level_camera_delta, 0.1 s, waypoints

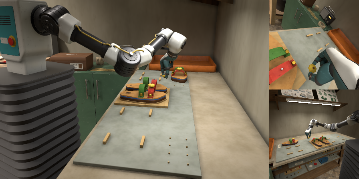R 166 334 1202, 0 100 0, -27 0 96, 14, tips 15 27 124, 15 67 125, 6 45 63, -10 43 56, -22 42 51. Base. Camera 429, 0 33 94, 100 1 0

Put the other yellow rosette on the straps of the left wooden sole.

R476483476500465500486t501510499i501490498m500500500r500500500l501499500 B500500500
